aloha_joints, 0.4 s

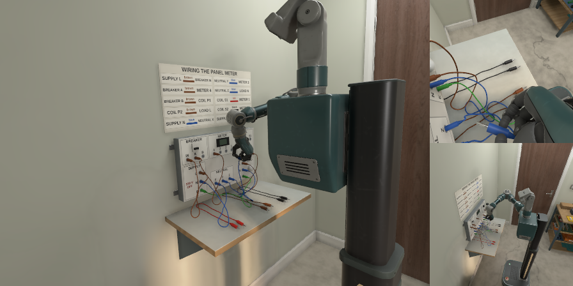R joints 109 44 -111 116 -93 92 37, 498 -171 225, 58 7 -81, -62 -61 -50, 1, tips 16 35 106, 19 56 108, 6 45 62, -10 43 55, -22 42 51. Torso joints 721. Base. Camera -235 580 474, 76 -63 -15, -64 -76 -6
[1.907, 0.775, -1.943, 2.029, -1.618, 1.611, 0.640, 0.01, 0.016, 0.035, 0.106, 0.019, 0.056, 0.108, 0.006, 0.045, 0.062, -0.010, 0.043, 0.055, -0.022, 0.042, 0.051, 0.721, 0.000, 0.000, 0.000]

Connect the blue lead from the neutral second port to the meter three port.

[1.916, 0.799, -1.951, 2.027, -1.799, 1.498, 0.251, 0.00, 0.019, 0.046, 0.100, 0.021, 0.044, 0.101, 0.006, 0.045, 0.062, -0.011, 0.043, 0.055, -0.022, 0.042, 0.051, 0.721, 0.000, 0.000, 0.000]
